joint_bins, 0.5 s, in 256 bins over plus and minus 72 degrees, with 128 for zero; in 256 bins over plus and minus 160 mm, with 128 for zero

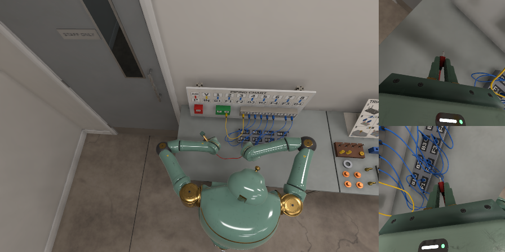R joints 107 23 -102 129 119 -127 28, 397 -122 162, 38 -30 -88, -82 -55 -16, 13. L joints 86 41 -90 129 96 -129 -20, 452 190 125, 47 25 -85, 47 -88 0, 13. Torso joints 321. Base. Camera -44 139 1520, 39 11 -91, 9 -99 -8

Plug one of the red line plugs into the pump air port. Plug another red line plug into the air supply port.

102 117 157 107 89 135 68 1 118 148 156 104 107 184 14 0 128 128 128 128
